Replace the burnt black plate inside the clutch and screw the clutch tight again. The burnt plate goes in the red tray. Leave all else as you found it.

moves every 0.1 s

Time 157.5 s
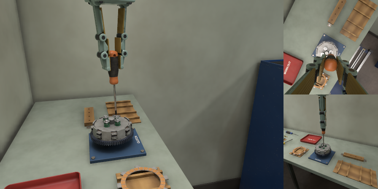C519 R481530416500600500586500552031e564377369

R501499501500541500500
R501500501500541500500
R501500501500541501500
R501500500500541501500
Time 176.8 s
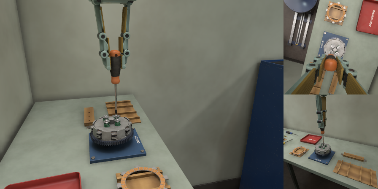C519 R482529415500600500404500471031e566376368

R499500499500541500500
R499500499500541500500
R498500500500541500500
R498499500500541500500
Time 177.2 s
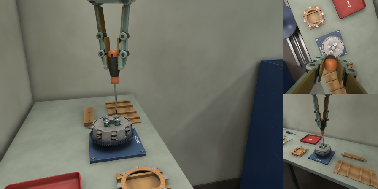C519 R482529415500600500405500533031e565376368

R499500500500541500500
R499500500500541500500
R499500500500541500500
R498500501500541500500
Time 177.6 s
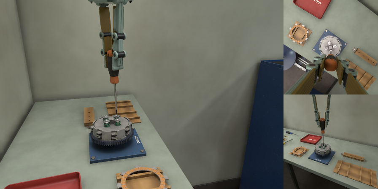C519 R481529415500600500442500582031e565376368

R499500501500541500500
R499499501500541500500
R499499501500541501500
R499500501500541501500
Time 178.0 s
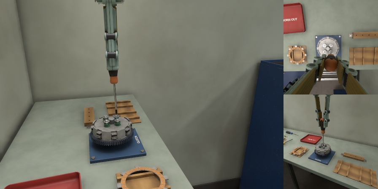C519 R481529415500600500501500600031e565376368

R500500502500541500500
R500500502500541500500
R500500501500541500500
R500499501500541500500
